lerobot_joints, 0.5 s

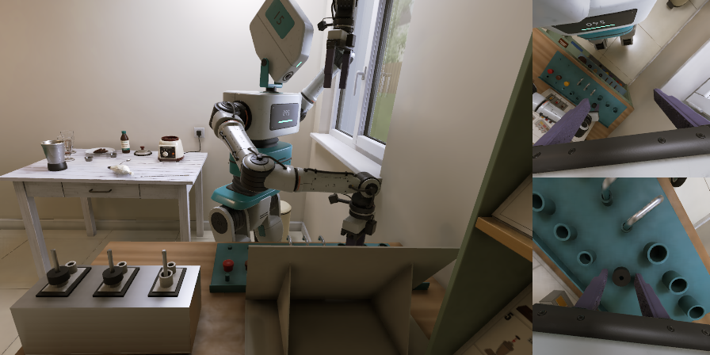R joints 67 31 -76 74 70 -86 47, 543 -197 31, 0 0 -100, 8 100 0, 54. L joints 144 13 -88 73 -40 115 -107, 320 40 546, 0 0 -100, 0 100 0, 128. Torso joints 393. Base. Camera 720 -933 539, -54 78 -33, 81 59 5
{"right_j1.pos": 67.1, "right_j2.pos": 30.5, "right_j3.pos": -76.0, "right_j4.pos": 74.3, "right_j5.pos": 70.5, "right_j6.pos": -86.5, "right_j7.pos": 46.9, "right_grip.pos": 42, "left_j1.pos": 144.1, "left_j2.pos": 13.0, "left_j3.pos": -88.4, "left_j4.pos": 73.5, "left_j5.pos": -39.7, "left_j6.pos": 114.5, "left_j7.pos": -107.0, "left_grip.pos": 100, "t1.pos": 393.0, "forward.pos": 0.0, "left.pos": 0.0, "turn_left.pos": 0.0}

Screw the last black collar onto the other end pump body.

{"right_j1.pos": 67.1, "right_j2.pos": 30.6, "right_j3.pos": -76.1, "right_j4.pos": 74.4, "right_j5.pos": 70.4, "right_j6.pos": -86.5, "right_j7.pos": 46.9, "right_grip.pos": 0, "left_j1.pos": 144.1, "left_j2.pos": 13.0, "left_j3.pos": -88.4, "left_j4.pos": 73.5, "left_j5.pos": -39.7, "left_j6.pos": 114.5, "left_j7.pos": -107.0, "left_grip.pos": 100, "t1.pos": 393.0, "forward.pos": -0.2, "left.pos": 0.0, "turn_left.pos": 0.0}
